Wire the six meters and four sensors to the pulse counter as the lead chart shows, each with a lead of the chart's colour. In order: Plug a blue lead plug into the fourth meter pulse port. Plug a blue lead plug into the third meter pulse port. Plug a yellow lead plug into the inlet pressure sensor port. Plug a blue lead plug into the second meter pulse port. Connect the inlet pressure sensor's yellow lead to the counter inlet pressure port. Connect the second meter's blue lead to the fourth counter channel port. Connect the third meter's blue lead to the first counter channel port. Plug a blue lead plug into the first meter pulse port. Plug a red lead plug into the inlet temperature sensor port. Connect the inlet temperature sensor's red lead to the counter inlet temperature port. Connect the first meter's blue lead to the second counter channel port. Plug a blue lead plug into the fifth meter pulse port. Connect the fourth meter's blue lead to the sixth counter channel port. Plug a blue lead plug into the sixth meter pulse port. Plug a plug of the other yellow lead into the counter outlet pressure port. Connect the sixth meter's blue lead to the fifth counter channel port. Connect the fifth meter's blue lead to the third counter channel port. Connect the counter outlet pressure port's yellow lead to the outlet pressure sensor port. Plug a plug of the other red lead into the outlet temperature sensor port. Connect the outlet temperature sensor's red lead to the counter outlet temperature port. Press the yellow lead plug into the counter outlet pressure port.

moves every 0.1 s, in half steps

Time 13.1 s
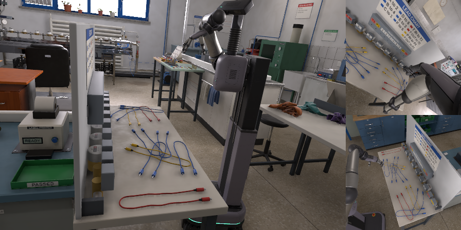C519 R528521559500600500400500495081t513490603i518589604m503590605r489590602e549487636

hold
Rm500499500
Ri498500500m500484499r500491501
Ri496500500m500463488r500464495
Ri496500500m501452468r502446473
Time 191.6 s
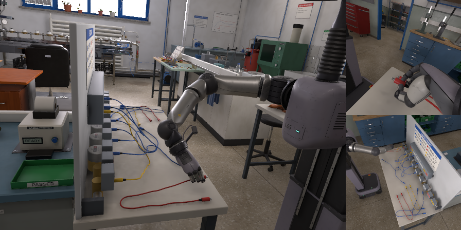C519 R535614421551585516530500404001t514528590i515547592m505537554r492534549e540546491

hold
hold
Rr500501499
R502500498
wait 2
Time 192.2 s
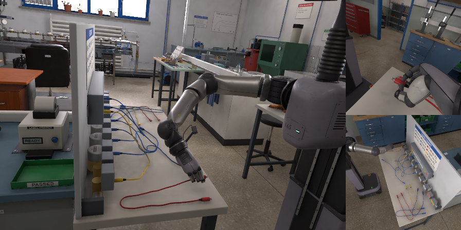C519 R535614421551585516530500404002t514528590i515547592m505537553r492536547e540546491

hold
B503497500
B511488501
B521478502
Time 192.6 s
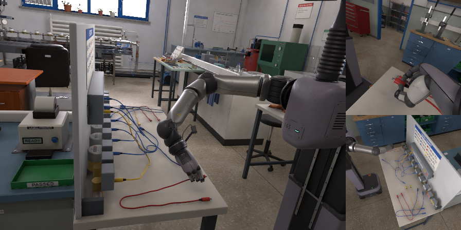C519 R534614422550585516530500404002t514528590i515547592m505537553r492536547e538547493

B526473502
B522476501
B512486501
hold
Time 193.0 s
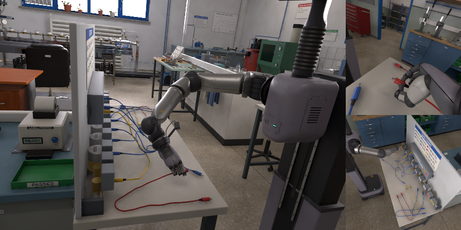C519 R520615430551584516530499405002t514528590i515547592m505537553r492536547e526546499

hold
hold
hold
hold
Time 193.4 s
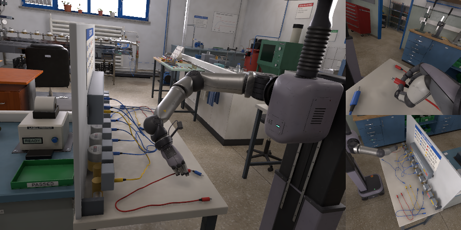C519 R522614429551585516530500405002t514528590i515547592m505537553r492536547e527546499

hold
hold
R508498499
R512498501500498500500
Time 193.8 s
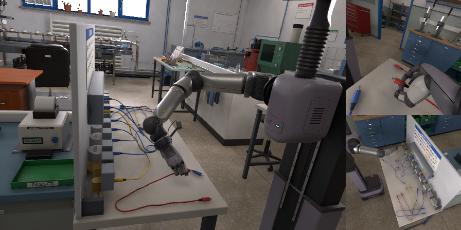C519 R522614429551585516530500405002t514528590i515547592m505537553r492536547e527546499

R522500504500490500500t503516491
R534498506500478500500
R543498507500466502500
R541498507500460502500
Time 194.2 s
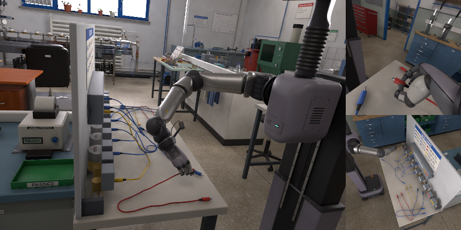C519 R526614430549585520538500407002t514528590i515547592m505537553r492536547e527546499

R528498504500456502500
R514496499500454500500
R500494496500452500500
R492494495500452500500
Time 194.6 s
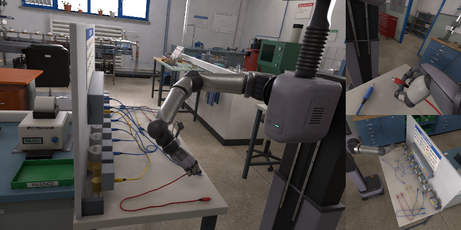C519 R530614431540585534564500424002t514528590i515547592m505537553r492536547e525546492

R486494495500454500500
R482492495500454502500
R477492494500454502500
R475490494500454502500
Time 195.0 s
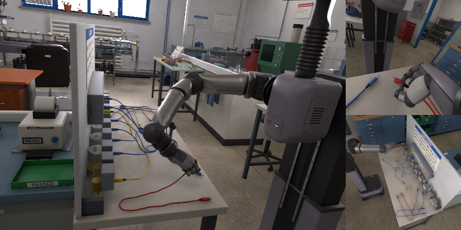C519 R526613431528586543584500445002t514528590i515547592m505537553r492536547e524546482

R475490494500454500500
R474490494498454500500
R474492496498452500500
R474492496500452502500
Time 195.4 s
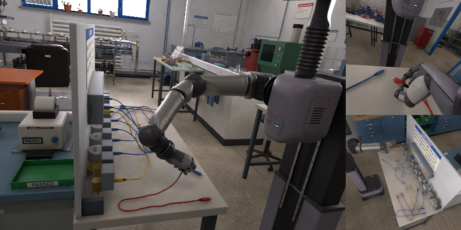C519 R521611430515586549596499471002t514528590i515547592m505537553r492536547e524546471

R476490496500454502500
R475490494500454502500
R476490496498454500500
R474490496498452500500e509488457
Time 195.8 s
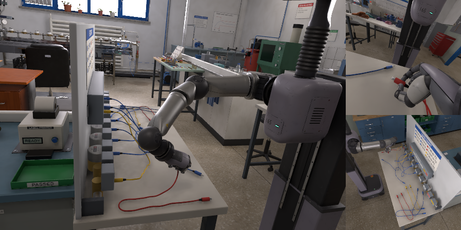C519 R516610430502586550600500496002t514528590i515547592m505537553r492536547e526546463

R474490496500454500500e513476457
R474490496500454500500e513472457
R474490496500454500500e513474463
R474490498498454500500e512472467
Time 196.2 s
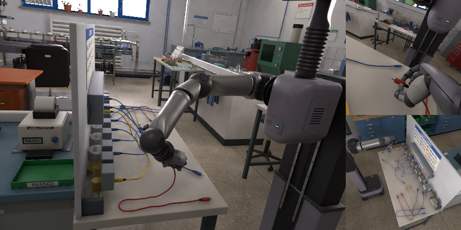C519 R510609429486587548596499529002t514528590i515547592m505537553r492536547e528542456

R474490498498454500500
R474490500500452500500
R474490498500452500500
R472490498500454500500
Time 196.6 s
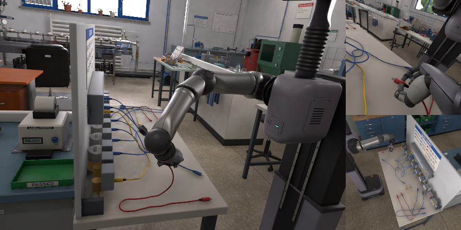C519 R504607429473587541583499555002t514528590i515547592m505537553r492536547e529538452

R474490498498454500500
R474490500498454500500
R476490500498454500500
R478492500500454500500
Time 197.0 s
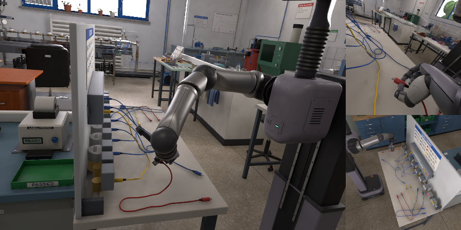C519 R499606428463588531564500577002t514528590i515547592m505537553r492536547e530534452

R480492499500454500500
R480492499500454500500
R480494499498454500500
R478498500500454500500
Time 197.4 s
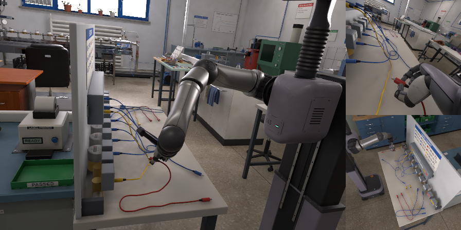C519 R495605428457588521543500590002t514528590i515547592m505537553r492536547e530529454

R468504494500454500500
R453510489500454498500
R441514486500454498500
R435518485500454500500
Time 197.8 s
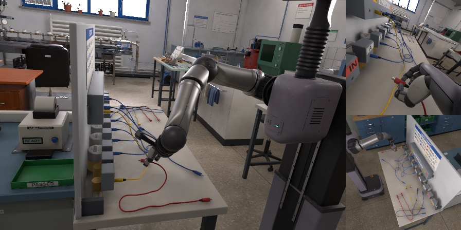C519 R486607426453588506512500599002t514528590i515547592m505537553r492536547e529528456

R435520485500456500500
R439518486500460500500
R455512489500472500500
R474506494
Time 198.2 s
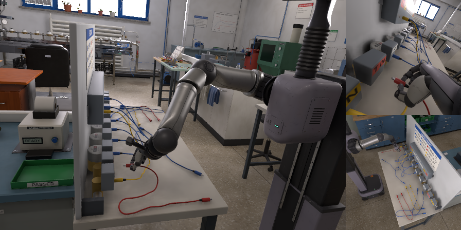C519 R476610423454589496489499599002t514528590i515547592m505537553r492536547e529531456

R490502495498494500500
R498500498
hold
R500498500
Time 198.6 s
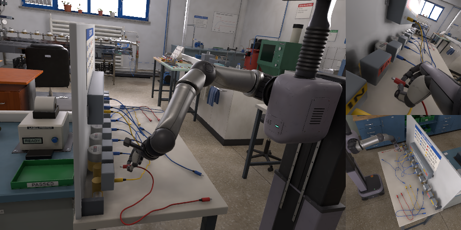C519 R474611423454589493485500599002t514528590i515547592m505537553r492536547e529532456

hold
hold
hold
R492500499500496500500
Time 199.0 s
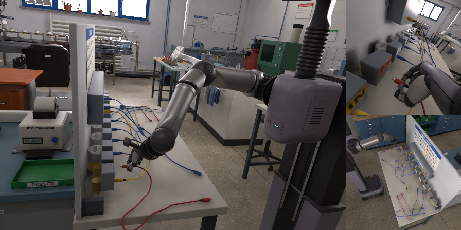C519 R473610423454589493485500599002t514528590i515547592m505537553r492536547e529532456

R482502497502492502500
R476502496
R476500496500496500500
R478498496
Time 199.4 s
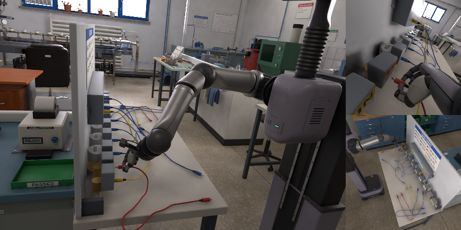C519 R470611422454588492482499598002t514528590i515547592m505537553r492536547e529534455

R482498495
R490498495
R494498496500500502500
hold
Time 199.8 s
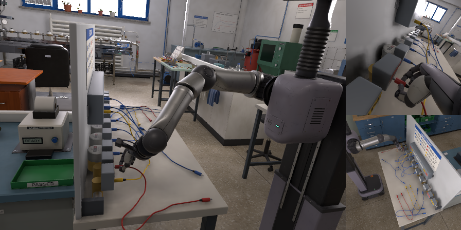C519 R467611421454589492481500598002t514528590i515547592m505537553r492536547e529535454

hold
hold
R494498496t505521487i505480485
R489498493t505522485i505479483
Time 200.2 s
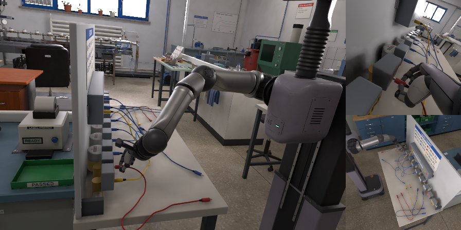C519 R467611421454588492481500598002t514528590i515547592m505537553r492536547e529535454

R487498493t506524484i506478482
R485498493
R481498491
R479498491
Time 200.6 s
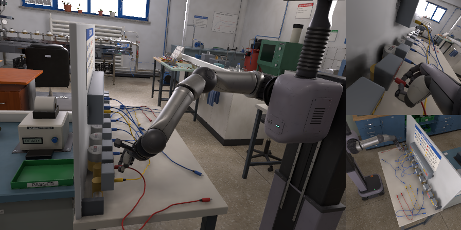C519 R467611421454589492482500598001t514529590i515547592m505537553r492536547e529537453

R479496491
R483498493t504523484i506477481
hold
hold
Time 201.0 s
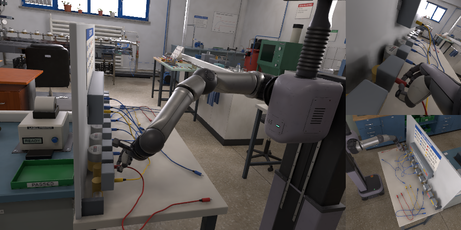C519 R465611421454588492482500598000t513530590i515548592m505537553r492536547e529538453

R494498496
R502498500
R506498502
R508500503
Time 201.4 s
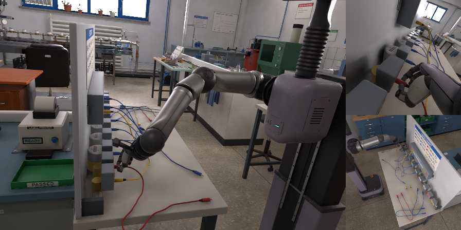C519 R465611421454588491481500598001t513529590i515548592m505537553r492536547e529536454

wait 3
Rt503518488i504482487
R504498500t501507497i501493497
Rt500499500i500501500
R502496500t500498500i500502500
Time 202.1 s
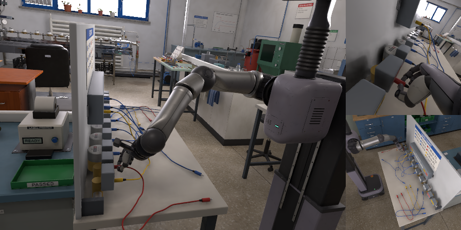C519 R466611421454588492481500598002t514528591i515548593m505537553r492536547e529536454

R504492500t500497500i500503500
R506486502t500496499i499504499
R510470503500492500500t500492501i499509499m500499504r500499504
R514454505500484500500t500496500i499507499m500500505
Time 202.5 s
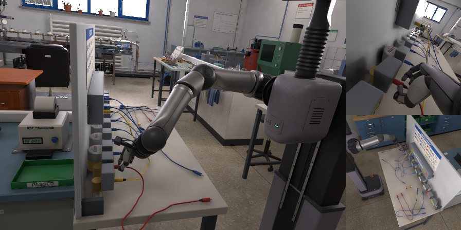C519 R467609421454588491480500598009t514524590i515553592m505537554r492536548e529533455

R520444505500472500500m500500506r500500505
R523440506500462502500i500501500m500500505r500499505
R524448504500456502500m500500504
R524460504500454500500m500500503r500499503
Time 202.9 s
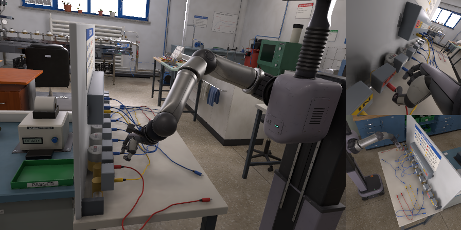C519 R470600422456588483463499593013t514522590i514557591m505537560r492535553e529521463

R524478500500454500500m500500502
R522492498500454500500
R524502496498454500500
R528504494498454500500
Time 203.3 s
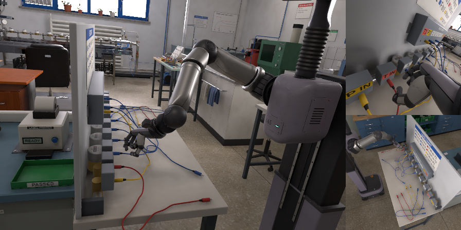C519 R474597422463588470436500576013t514522590i514557592m505537562r492534555e530514472

R532508494498454500500
R535508491500454500500
R537510491500454500500
R539510489500454500500
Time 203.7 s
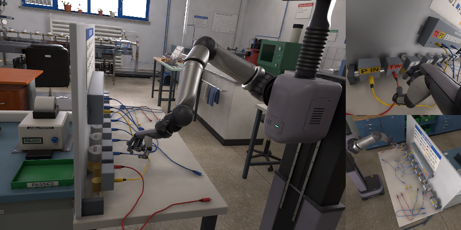C519 R480598420473588460416500555013t514522590i514557592m505537562r492534555e530511478

R539510489498454500500
R539510489498454500500
R539510491498454500500
R539510489500454500500
